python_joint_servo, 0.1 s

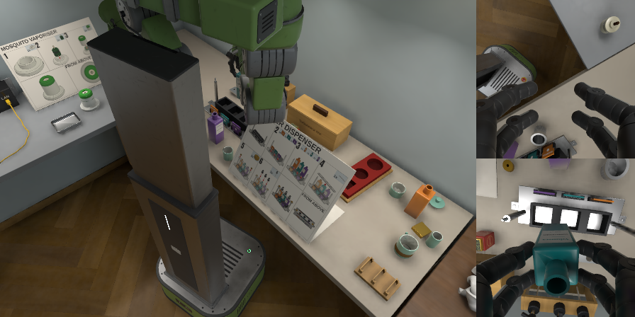R joints -41 4 50 63 105 164 62, 428 100 244, 0 -1 -100, 11 99 -1, 41, tips 18 -28 146, 18 29 146, -18 29 146, -18 -28 146. L joints 72 -46 83 79 111 158 -99, 175 484 243, 0 0 -100, 75 67 0, 39, tips 18 28 147, 18 -28 147, -18 -28 147, -18 27 147. Torso joints 835. Base. Camera -528 -538 1039, 54 38 -75, 57 -82 -1
right.servo_j([-0.712, 0.076, 0.881, 1.099, 1.829, 2.870, 1.080])
right.gripper.move(0.041)
right.move_thumb(0.018, -0.028, 0.146)
right.move_index(0.018, 0.029, 0.146)
right.move_middle(-0.018, 0.029, 0.146)
right.move_ring(-0.018, -0.028, 0.146)
left.servo_j([1.252, -0.797, 1.451, 1.378, 1.941, 2.755, -1.722])
left.gripper.move(0.039)
left.move_thumb(0.018, 0.028, 0.147)
left.move_index(0.018, -0.028, 0.147)
left.move_middle(-0.018, -0.028, 0.147)
left.move_ring(-0.018, 0.027, 0.147)
torso.move(0.835)
base.move(0.000, 0.000, 0.000)

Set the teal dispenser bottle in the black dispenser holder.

right.servo_j([-0.768, 0.229, 0.568, 1.237, 1.936, 2.768, 1.323])
right.gripper.move(0.026)
right.move_thumb(0.018, 0.004, 0.132)
right.move_index(0.018, -0.016, 0.123)
right.move_middle(-0.018, -0.015, 0.123)
right.move_ring(-0.018, 0.016, 0.124)
left.servo_j([1.251, -0.800, 1.453, 1.378, 1.941, 2.757, -1.723])
left.gripper.move(0.040)
